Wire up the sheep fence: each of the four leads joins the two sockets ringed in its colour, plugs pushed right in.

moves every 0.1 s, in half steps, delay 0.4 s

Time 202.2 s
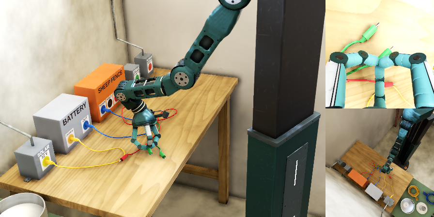C529 R472736598510584446428468438003t500489636i506503633m490506637e512661596

R475490509495536514500
R482492504494536511500
R484494502496536510500
R487494499497536509500
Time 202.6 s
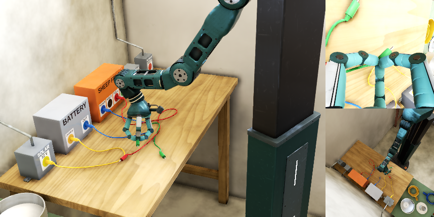C529 R462730601488580441420458458003t500489636i506503633m490506637e512660600

R491494497497538509500
R494490494497538506500
R494488494497536506500
R494482494497536506500
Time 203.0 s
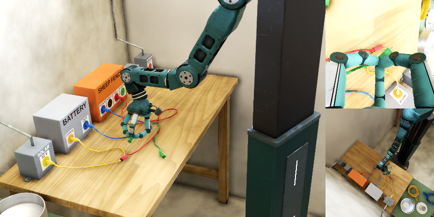C529 R456727603464576446416449485003t500489636i506503633m490506637e520664599

R496480496496538504500
R494476497497538503500
R493472499496538501500
R492468500496536501500
